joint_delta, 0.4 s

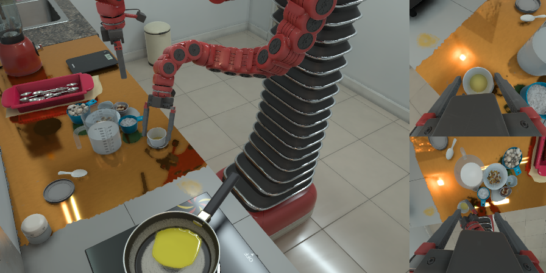R joints 36 37 -29 5 20 -39 46, 648 -67 276, 0 1 -100, -27 -96 -1, 80. L joints -10 9 -28 21 -83 -32 51, 600 33 44, 41 39 -83, 69 -73 0, 80. Torso joints 691. Camera 907 871 799, -39 -65 -66, -85 52 0

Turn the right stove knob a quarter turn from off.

L452496495543449502357501
